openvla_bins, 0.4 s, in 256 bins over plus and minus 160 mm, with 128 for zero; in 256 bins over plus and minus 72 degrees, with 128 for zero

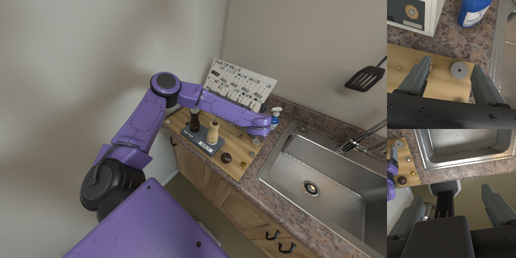R 480 -51 199, 0 66 75, 75 49 -43, 94. L 310 10 644, 40 14 91, 77 48 -42, 66. Base. Head 41 49. Camera 603, 0 -66 -75

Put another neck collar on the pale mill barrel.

128 128 128 128 128 128 255 144 137 137 128 131 130 179 128 128 128 128 128
